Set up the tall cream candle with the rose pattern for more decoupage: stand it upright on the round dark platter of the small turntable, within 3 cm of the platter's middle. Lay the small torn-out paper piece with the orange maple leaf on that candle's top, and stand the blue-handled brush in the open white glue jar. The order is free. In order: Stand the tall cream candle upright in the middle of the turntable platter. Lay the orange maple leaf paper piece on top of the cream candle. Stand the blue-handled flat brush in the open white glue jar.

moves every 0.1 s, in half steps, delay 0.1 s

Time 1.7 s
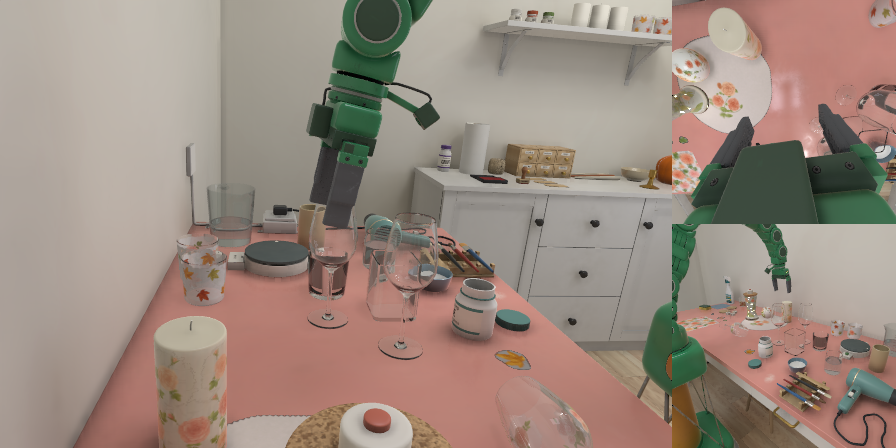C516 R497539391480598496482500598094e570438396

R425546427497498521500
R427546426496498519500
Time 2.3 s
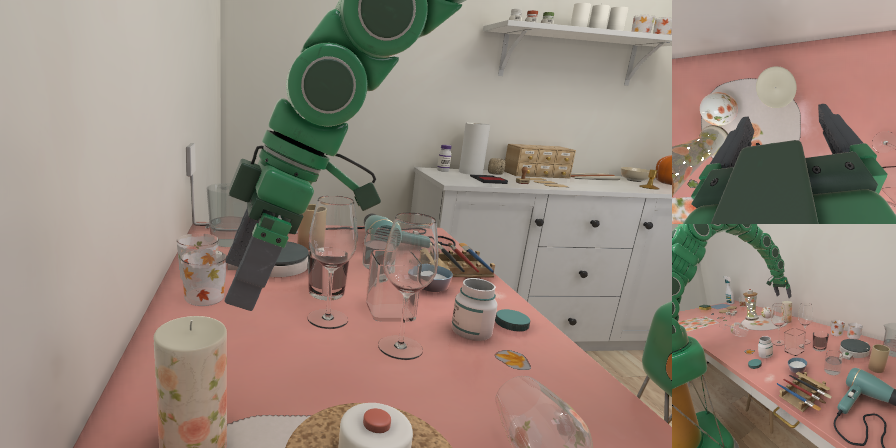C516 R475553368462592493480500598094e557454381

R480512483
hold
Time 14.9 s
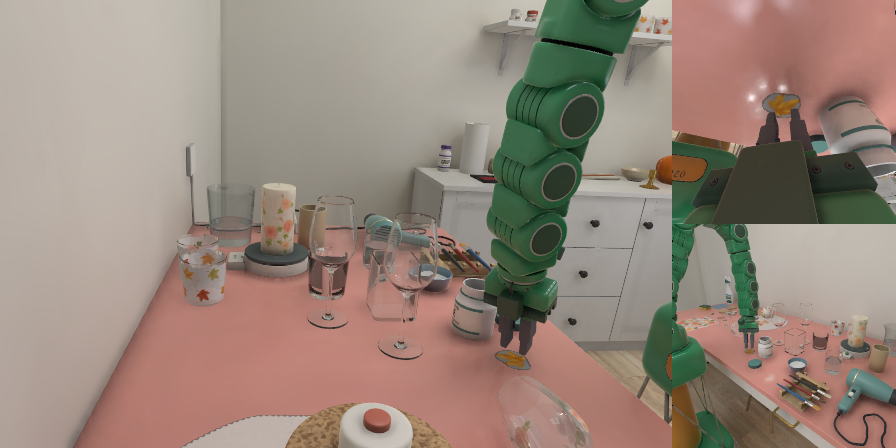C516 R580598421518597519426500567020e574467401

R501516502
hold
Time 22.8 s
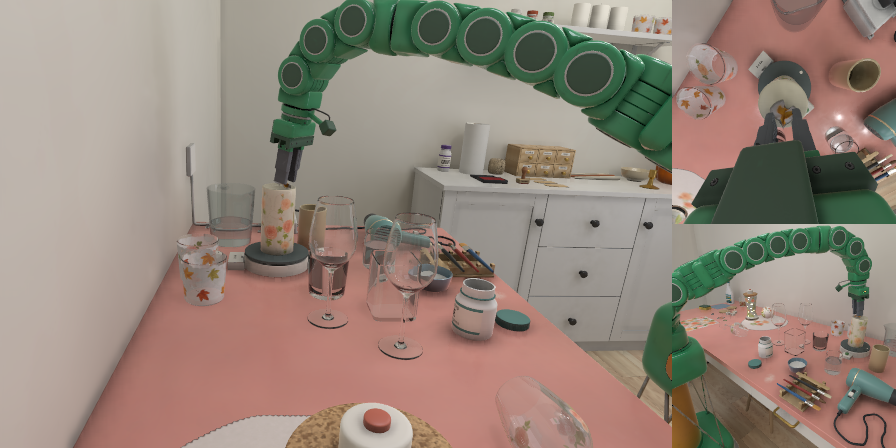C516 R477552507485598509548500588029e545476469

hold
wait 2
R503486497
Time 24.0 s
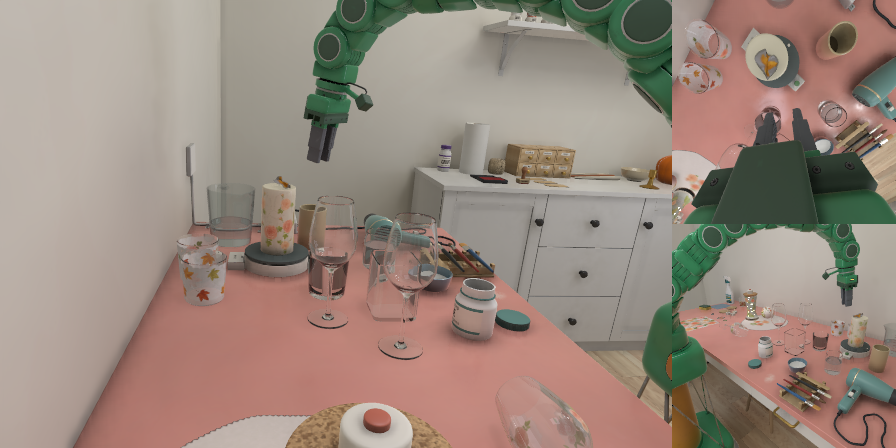C516 R497539501486599509554500584026e560455463

R613516501496528495500
R613520507497530497500
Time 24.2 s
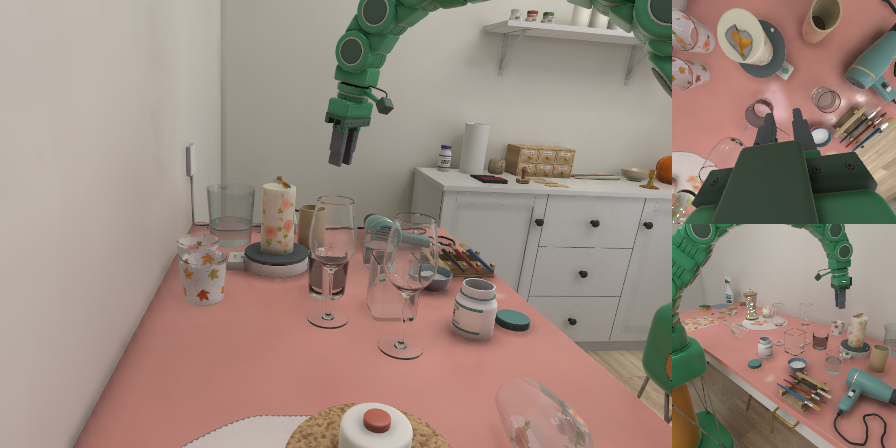C516 R508540501487599510562500579026e568449462

R611528508497530497500
R610528509499530498500
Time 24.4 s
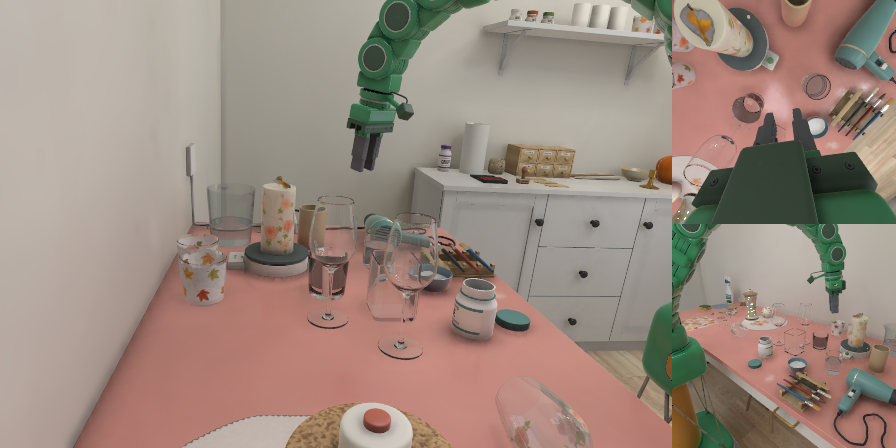C516 R520543501489599510570500571026e576445463

R607534512502528499500
R608538513502528499500
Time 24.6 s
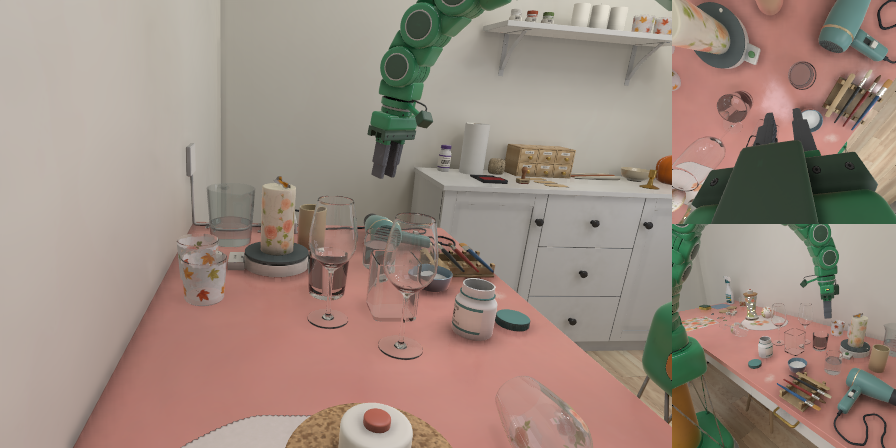C516 R532546502490599511577501563026e584443463

R604540517503530500500
R604546517504530502500
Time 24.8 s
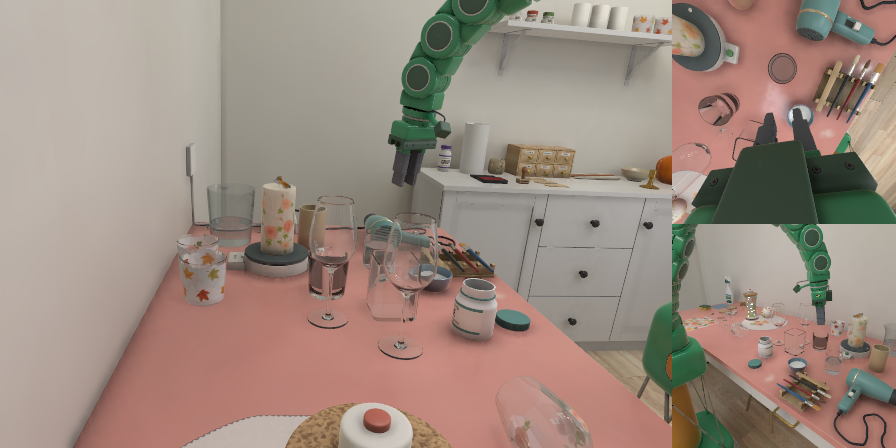C516 R543550504491599513584500555026e590442463

R601548520507528502500
R597548522507526502500
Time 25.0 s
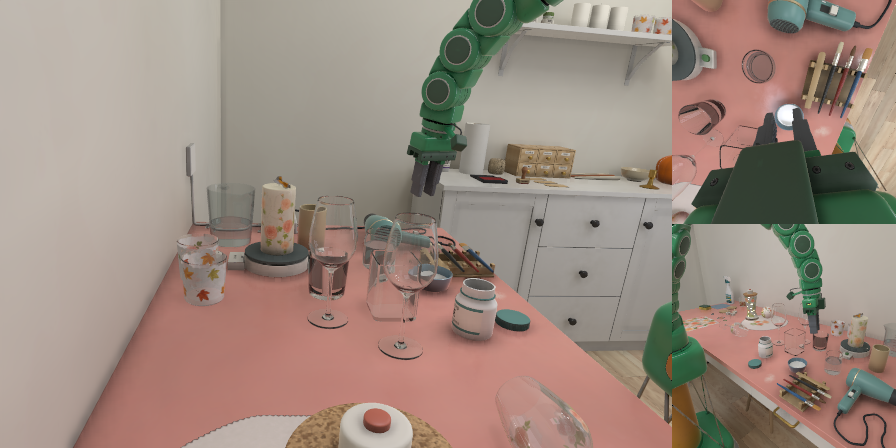C516 R554555506491598516589501546026e595442464

R595554522507526502500
R596556521508528501500
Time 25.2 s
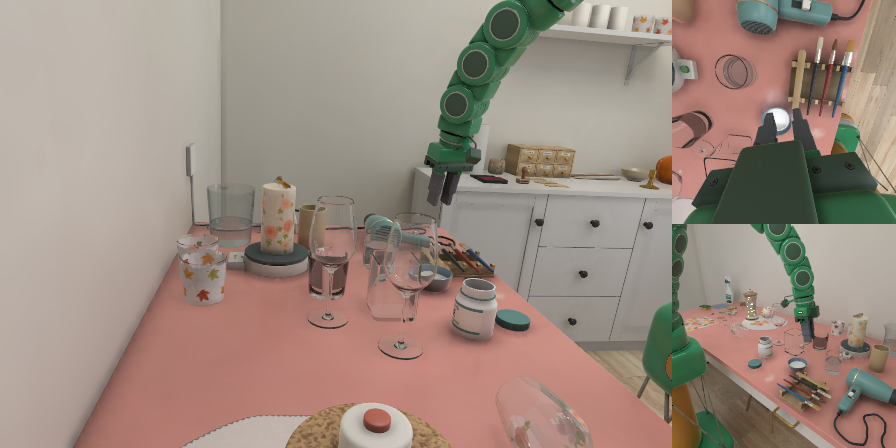C516 R564561508492598519593501537026e600444464

R596554524508526501500
R595554522507524499500
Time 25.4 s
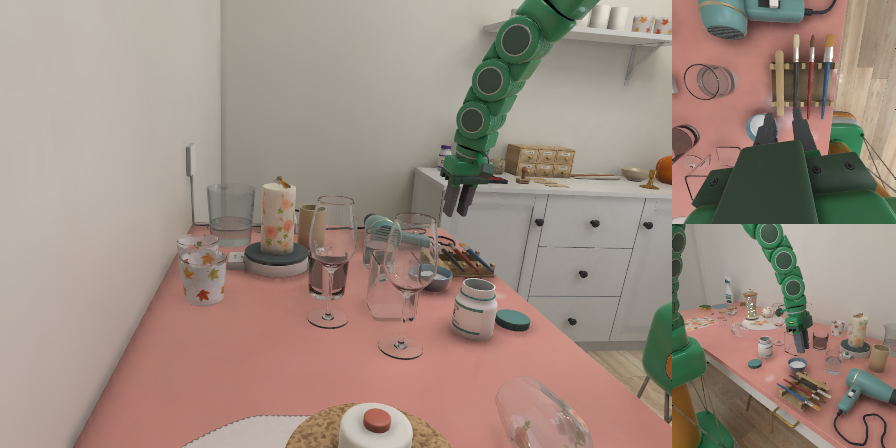C516 R575567511493597523596501527026e602446465

R586548519506520500500
R574542513503516500500
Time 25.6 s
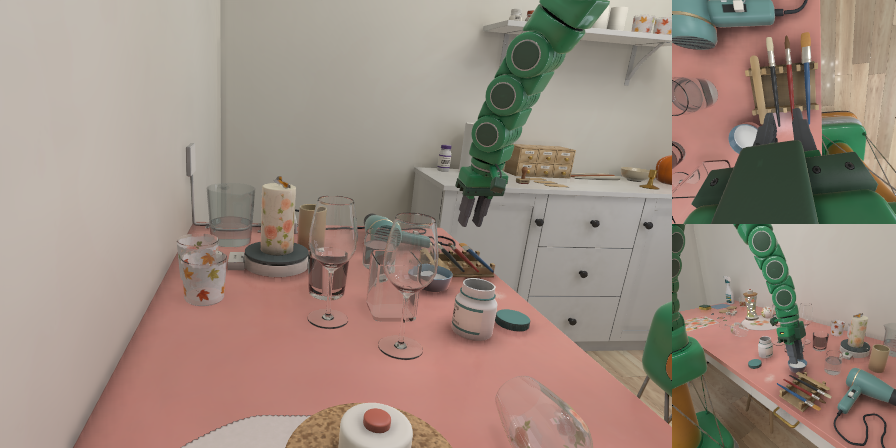C516 R584573513495597525598500519026e604449467

R550528510
R529516507499502498500
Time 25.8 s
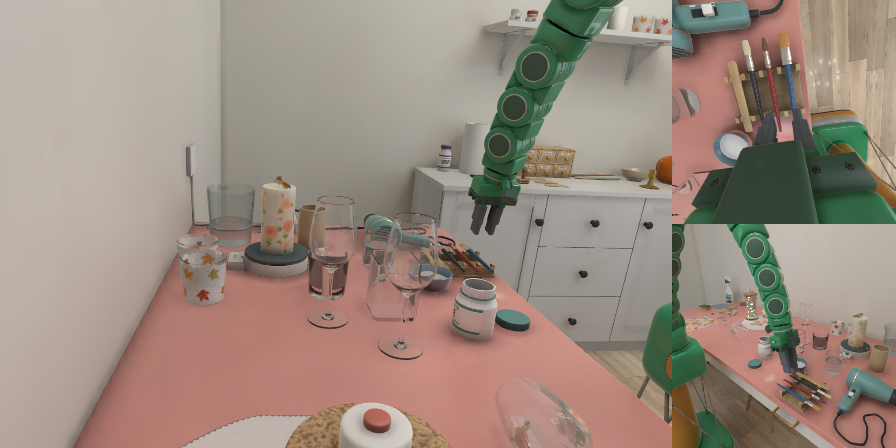C516 R592577515496596526599501514026e607452469

hold
hold
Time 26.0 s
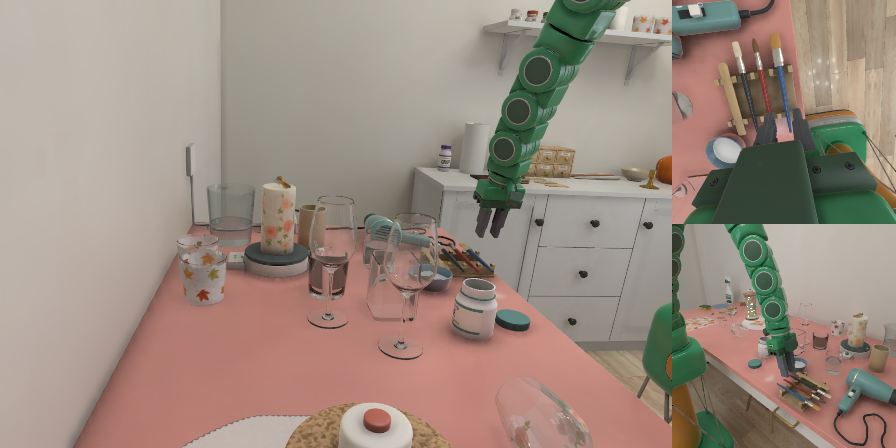C516 R594579515496597526599501513026e609453471

hold
R501512502
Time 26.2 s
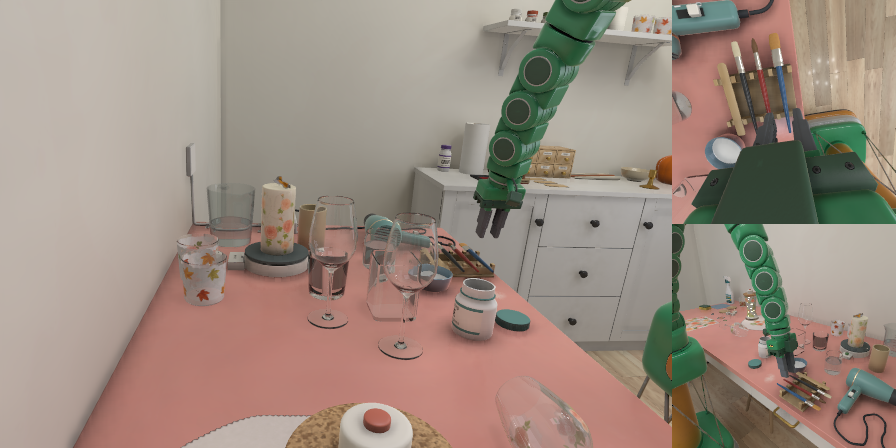C516 R594579515496597526599500514026e609453472

R503526503500502500500
R501546507
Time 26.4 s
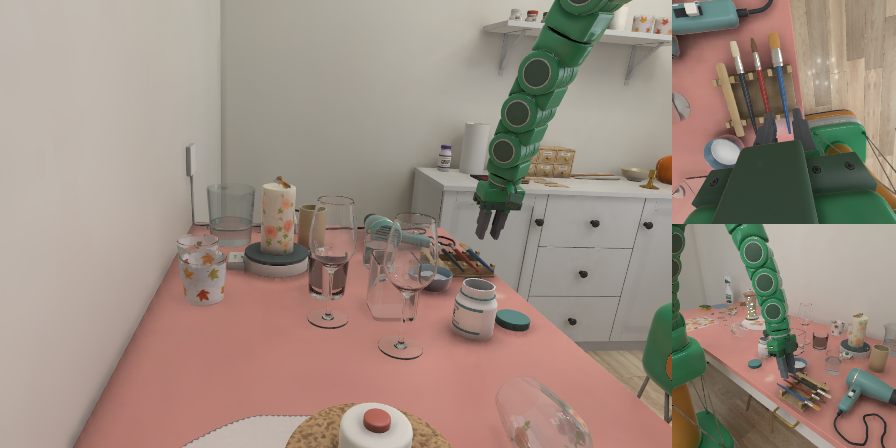C516 R594581516496597525599500513026e608454472

R499562511
R500562513
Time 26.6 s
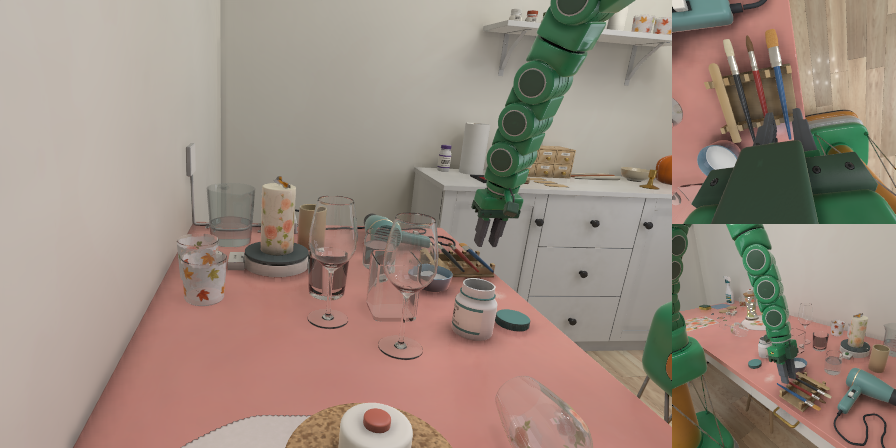C516 R594586517496597525599500513026e607458475

R500552513
R499540511
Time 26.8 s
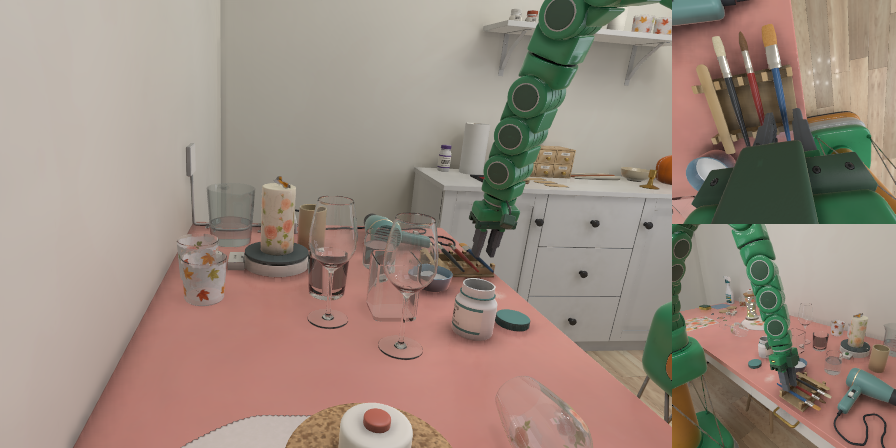C516 R594593518497597525599500513026e604464478

R498528507
R498514504
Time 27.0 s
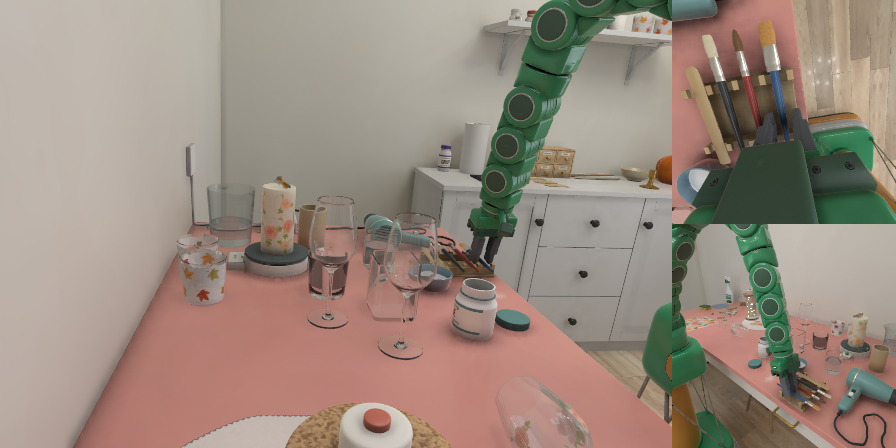C516 R594597519497597525599500513026e602468481

hold
R500500500500500500474
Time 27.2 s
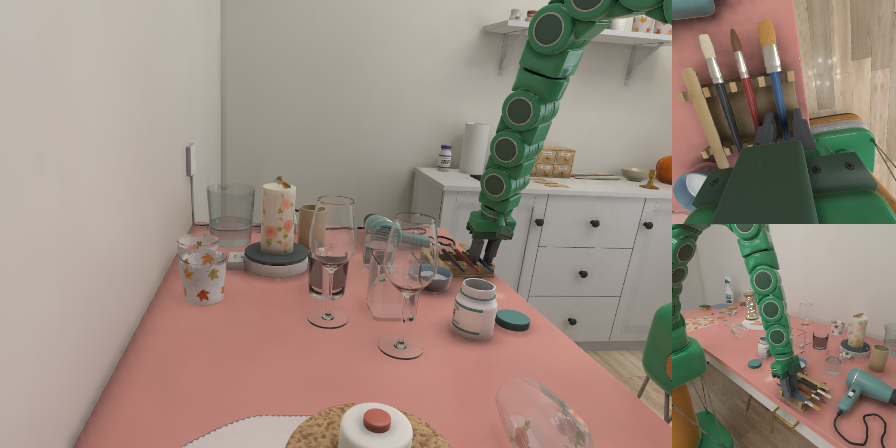C516 R594598520496597526599500513026e602470482

hold
hold
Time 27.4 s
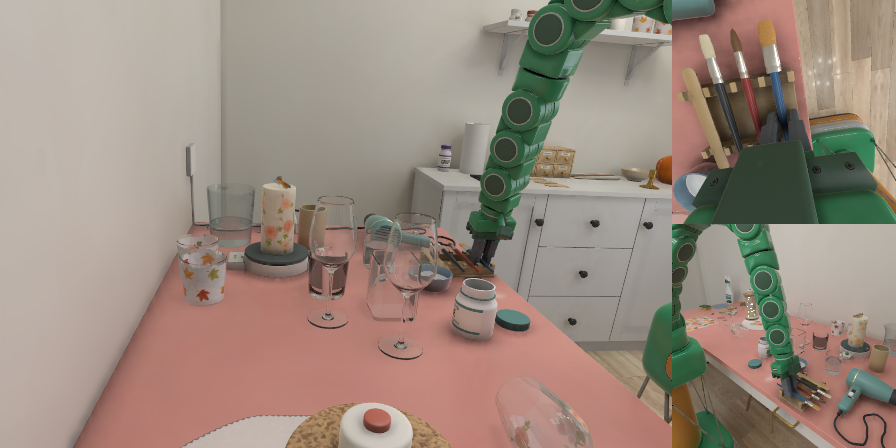C516 R594598520496597526599500513011e602470482

hold
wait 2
R500486500
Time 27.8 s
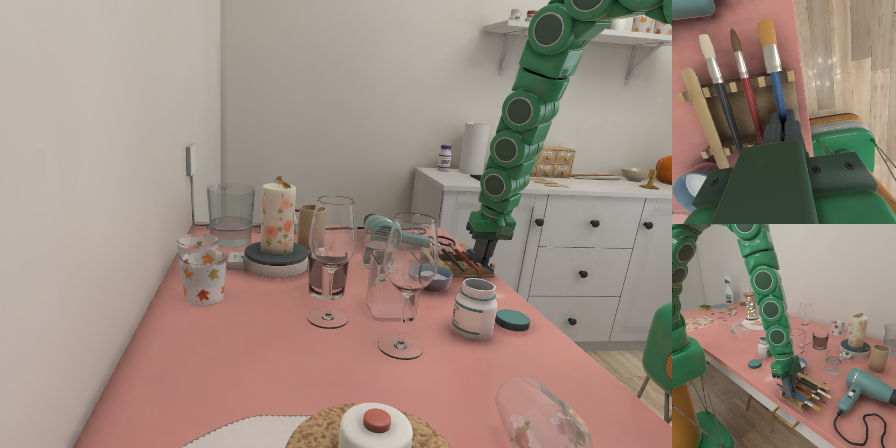C516 R594598520496597526599500513009e602470482

R500470500
R499444496499502498500
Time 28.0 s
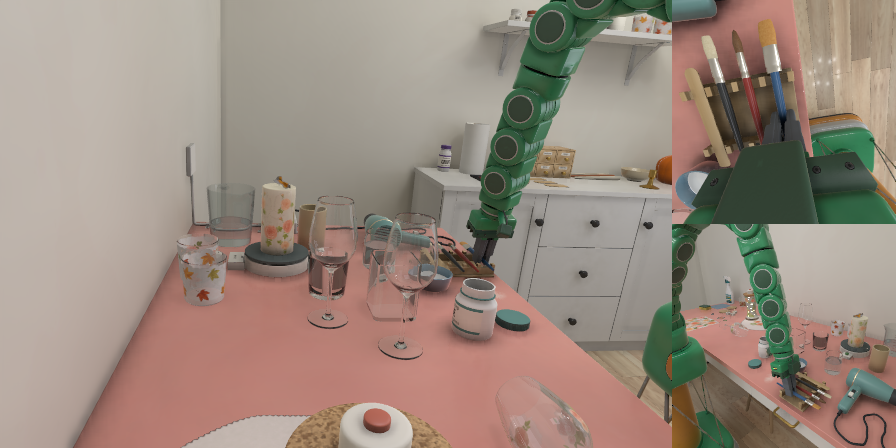C516 R594596520496597526599500513009e602469482

R495424488493502498500
R489418468482504497500
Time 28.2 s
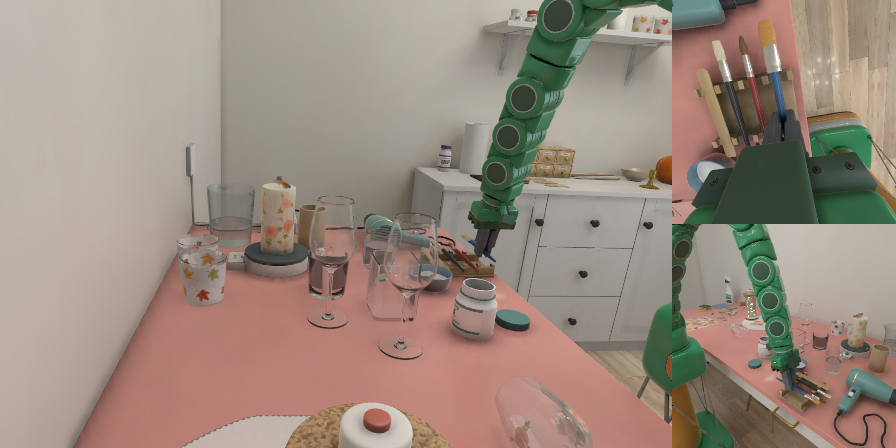C516 R594589519497597525599500512009e604464479

R483426449472506498500
R479436434465506498500
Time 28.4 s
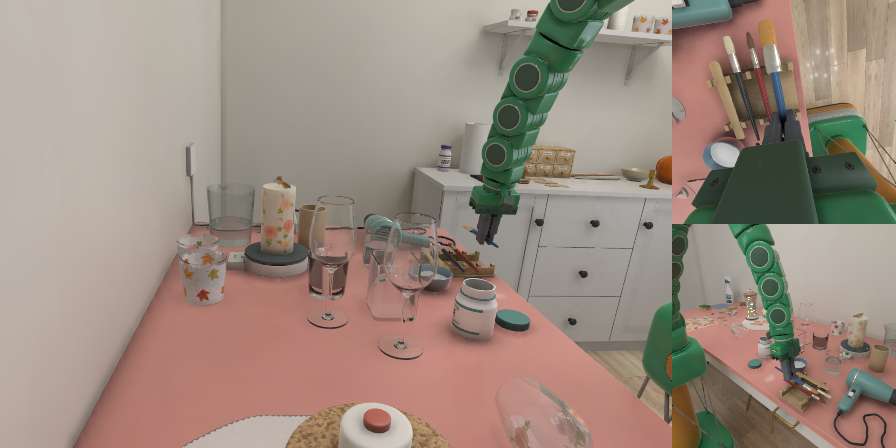C516 R593581514498598517599500510009e607457477

R476448426461506497500
R474454420461506497500
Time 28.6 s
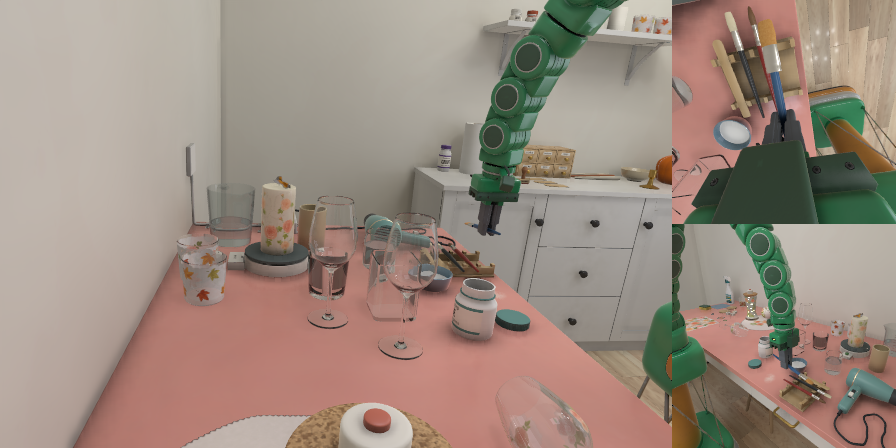C516 R591575507499600505600500508009e611451476

R473454415461506497500
R472456408459504498500
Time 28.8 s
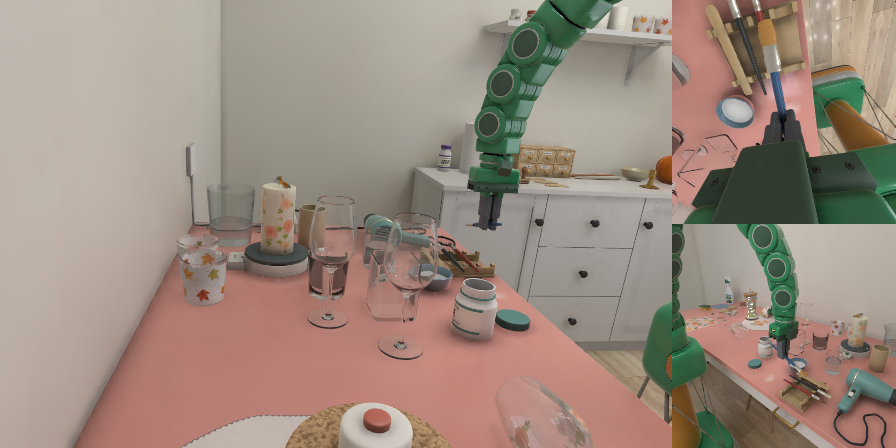C516 R588570498501600491600500506009e613448476

R468456404460504499500
R466454401460506499500
